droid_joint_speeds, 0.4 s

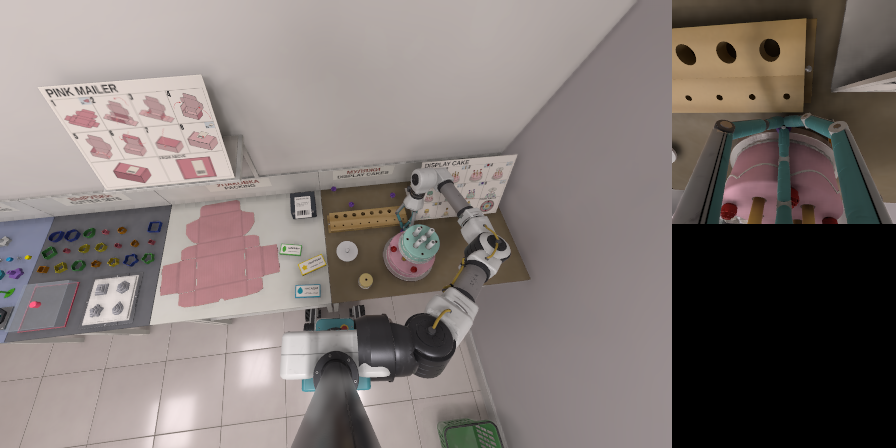R joints 64 49 -75 64 -96 93 -49, 523 -345 28, -29 7 -96, -45 -89 8, 2, tips 0 -6 199, 4 2 199, -11 6 199. Torso joints 409. Base. Camera 48 -11 1112, 42 -1 -91, -3 -100 0

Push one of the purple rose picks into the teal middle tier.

[0.03, 0.01, 0.01, 0.03, 0.01, 0.04, 0.02, 1.00, 0.000, 0.003, 0.000, 0.000, 0.000, 0.000, 0.001, 0.001, -0.001, 0.000, 0.000, 0.000, 0.000]
